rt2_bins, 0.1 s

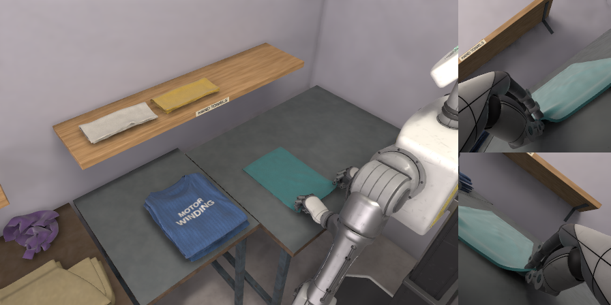R 355 -149 26, 55 5 -84, 83 7 55, 0, tips 19 50 133, 26 63 136, 7 54 133, -11 53 131. L 370 59 20, 56 -7 -83, -82 10 -56, 0, tips 18 -46 132, 24 -64 135, 6 -62 135, -11 -57 131. Base. Camera -128 865 1139, 57 -48 -67, -64 -77 0

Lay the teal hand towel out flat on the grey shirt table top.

0 128 128 128 128 128 128 255 128 128 128 128 128 128 128 128 128 128 128 128 128 128 128 128 128 128 255 128 128 128 128 128 128 128 128 128 128 128 128 128 128 128
